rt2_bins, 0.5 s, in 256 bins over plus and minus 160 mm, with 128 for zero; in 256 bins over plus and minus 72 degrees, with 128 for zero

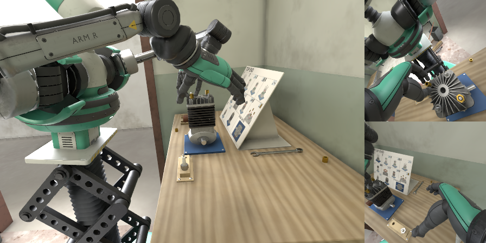R 420 -206 251, -8 57 -82, 99 15 0, 96, tips 15 -17 120, 21 111 121, 4 111 122, -13 112 119, -28 109 99. L 388 64 213, 0 -1 -100, 100 2 0, 16, tips 15 -31 124, 24 -62 125, 6 -62 124, -10 -42 58, -22 -40 52. Base. Camera 374 -680 347, -4 95 -30, 100 1 -9

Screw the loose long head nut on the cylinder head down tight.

0 128 128 128 128 128 128 0 128 128 128 128 128 128 128 128 128 128 128 128 128 128 128 128 128 128 128 128 128 203 128 128 128 128 127 128 128 127 129 128 128 132 128 128 132 128 128 128
